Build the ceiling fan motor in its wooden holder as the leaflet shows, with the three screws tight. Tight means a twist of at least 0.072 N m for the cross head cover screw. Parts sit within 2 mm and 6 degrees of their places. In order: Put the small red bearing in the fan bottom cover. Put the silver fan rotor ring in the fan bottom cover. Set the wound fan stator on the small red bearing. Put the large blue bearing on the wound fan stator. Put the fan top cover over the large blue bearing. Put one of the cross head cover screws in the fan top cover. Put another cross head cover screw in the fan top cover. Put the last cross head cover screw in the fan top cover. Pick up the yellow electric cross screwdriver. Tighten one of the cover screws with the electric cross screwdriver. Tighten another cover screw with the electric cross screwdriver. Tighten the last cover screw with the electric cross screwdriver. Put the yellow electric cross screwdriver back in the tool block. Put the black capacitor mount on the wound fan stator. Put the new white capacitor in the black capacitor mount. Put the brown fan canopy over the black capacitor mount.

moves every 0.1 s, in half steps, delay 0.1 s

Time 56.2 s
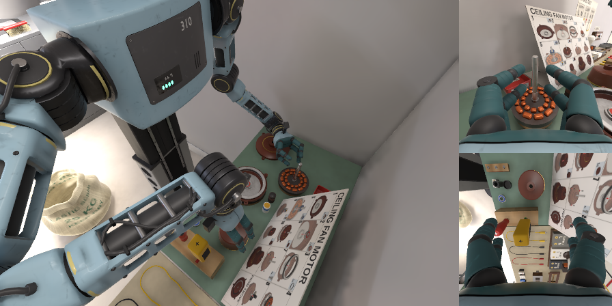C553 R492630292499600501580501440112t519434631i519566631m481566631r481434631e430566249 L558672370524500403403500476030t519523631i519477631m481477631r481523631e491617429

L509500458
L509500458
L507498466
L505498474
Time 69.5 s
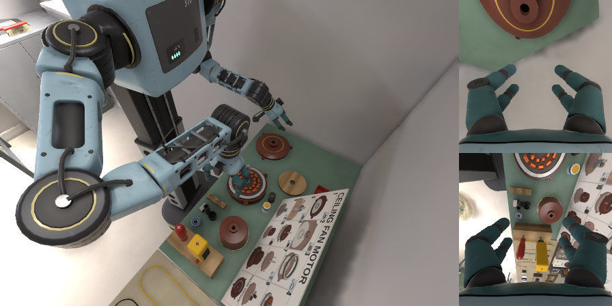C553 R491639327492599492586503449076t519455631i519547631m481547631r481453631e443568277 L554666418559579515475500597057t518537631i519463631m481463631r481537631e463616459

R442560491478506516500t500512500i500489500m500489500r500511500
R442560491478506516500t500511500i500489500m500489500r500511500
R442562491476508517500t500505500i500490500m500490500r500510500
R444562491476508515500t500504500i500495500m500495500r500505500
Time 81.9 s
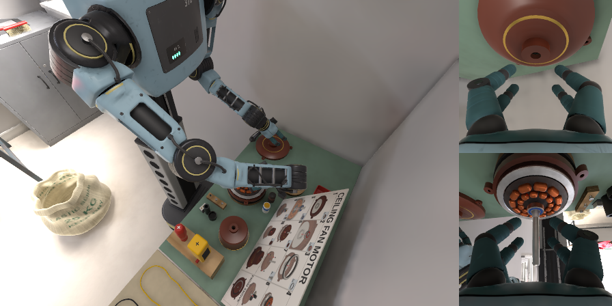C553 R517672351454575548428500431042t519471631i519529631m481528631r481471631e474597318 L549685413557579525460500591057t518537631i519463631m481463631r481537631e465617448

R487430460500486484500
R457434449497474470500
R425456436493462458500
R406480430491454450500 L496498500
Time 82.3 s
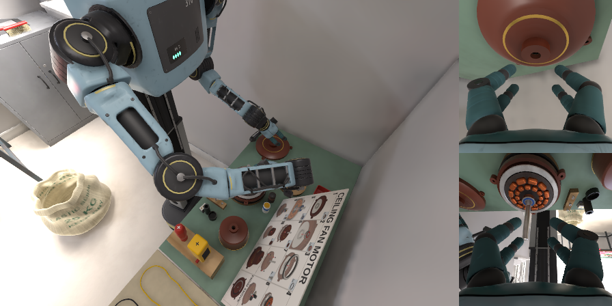C553 R515660343460581542436507424042t519471631i519529631m481528631r481471631e468593305 L549685413557579525460500591057t518537631i519463631m481463631r481537631e465617448

R396506430489448450500
R396524434485446452500
R397536438483444456500e387462443
R401544442479442458500e395458454
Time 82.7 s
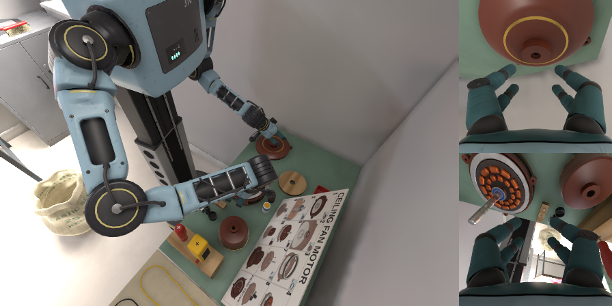C553 R498662330477594524466516407042t519471631i519529631m481528631r481471631e446589288 L549685413557578525460500591057t518537631i519463631m481463631r481537631e465617448

R407552446477442463500
R417556454477446467500
R437550467479456474500
R460540481486468482500
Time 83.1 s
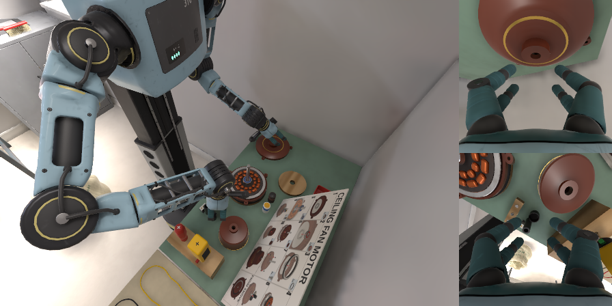C553 R483671320494600506502506400041t519471631i519529631m481529631r481471631e429583282 L549685413557579525460500591057t518537631i519463631m481463631r481537631e465617448

R480524492492482490500
hold
hold
hold
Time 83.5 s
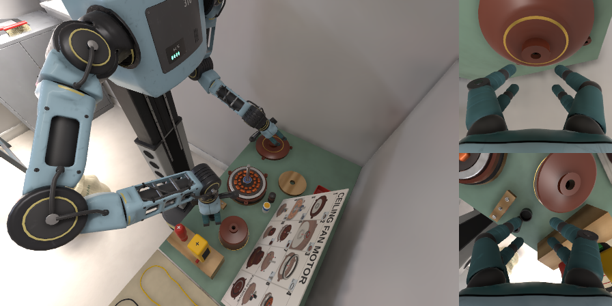C553 R479676318500600501514500401041t519471631i519529631m481529631r481471631e424582281 L549685413557579525460500591057t518537631i519463631m481463631r481537631e465617448

hold
Rt500495501i500505501m500506501r500495501
Rt500482503i500517503m500518503r500483503
Rt500472502i500529502m500530502r500470502
Rt500472499i500531499m500531499r500468499
Rt500479497i500523497m500523497r500477497
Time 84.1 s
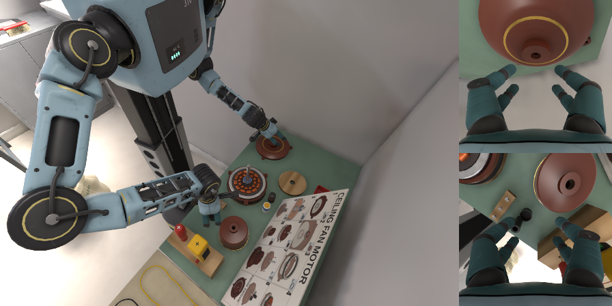C553 R479676318500600500514500401072t519455634i519543634m481543634r481457634e424582281 L549685413557579525460500591057t518537631i519463631m481463631r481537631e465617448

hold
hold
hold
L500516502
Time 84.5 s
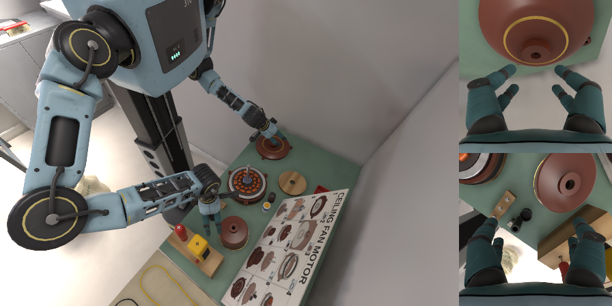C553 R479676318500600500514500401112t519434631i519565631m481566631r481435632e424582281 L549685413557579525460500591057t518537631i519463631m481463631r481537631e465617448

L500532502
L500536502
L498530502
L498518504
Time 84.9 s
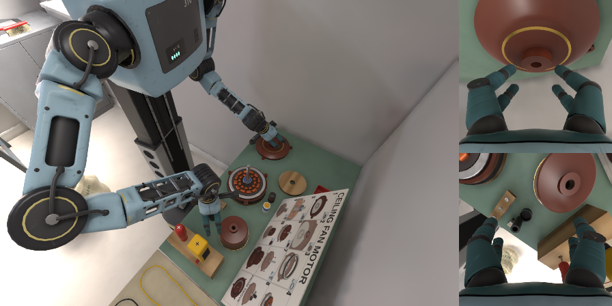C553 R479676318500600500514500401112t519434631i519566631m481566631r481435631e424582281 L549690413557578525459500591057t518537631i519463631m481463631r481537631e466617447

hold
hold
hold
Lt500495500i500505500m500505500r500495500
hold
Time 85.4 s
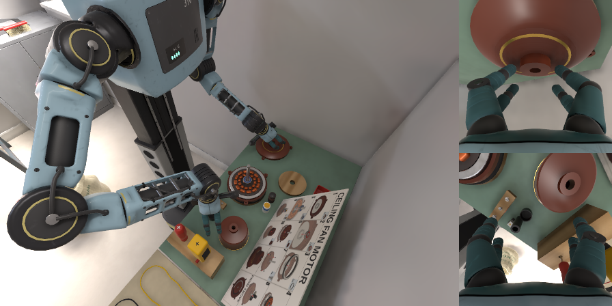C553 R479676318500600500514500401112t519434631i519566631m481566631r481435631e424582281 L549691413557578525460500591057t518537631i519463631m481463631r481537631e467618447

Lt500495500i500505500m500505500r500495500
Lt500495500i500505500m500505500r500495500
Lt500495500i500505500m500505500r500495500
Lt500495500i500505500m500505500r500495500
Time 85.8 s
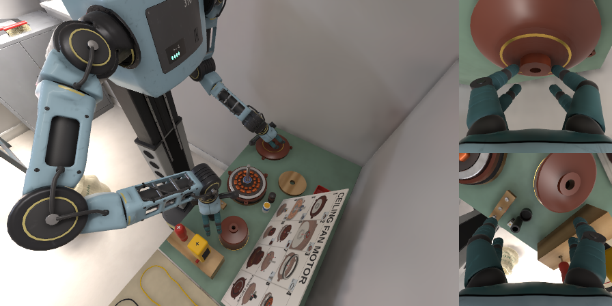C553 R479676318500600500514500401112t519434631i519566631m481566631r481435631e424582281 L549691413557579525460500591046t518531631i519468631m481468631r481532631e467618447

Lt500501500i500500501m500505500r500495500
Lm500505500r500495500
Lm500505500r500495500
Li500500499m500505500r500495500
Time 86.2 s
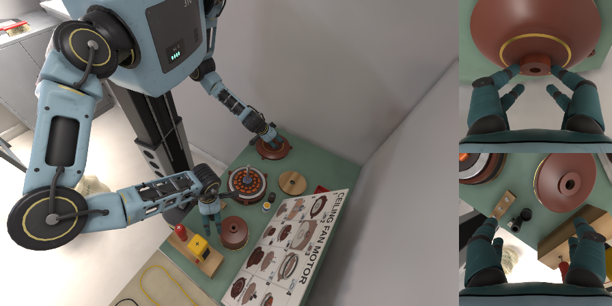C553 R479676318500600500514500401112t519434631i519566631m481566631r481435631e424582281 L549691413557579525460500591045t518530631i519469632m481474631r481526631e467618447

Lm500505500r500495500
Lm500505500r500496500
Lm500505500r500496500
Lm500505500r500496500
